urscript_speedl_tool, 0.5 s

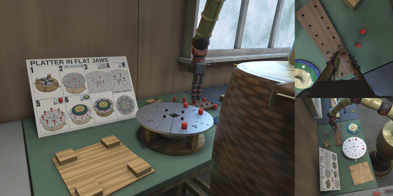R 265 318 1018, 0 100 -1, -11 1 99, 28. Camera 1202, 1 32 95, 100 -3 0

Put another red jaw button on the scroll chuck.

speedl(in_tool([-0.002, 0.000, 0.039, -0.01, 0.00, 0.00]), a=5)
rq_move(200)
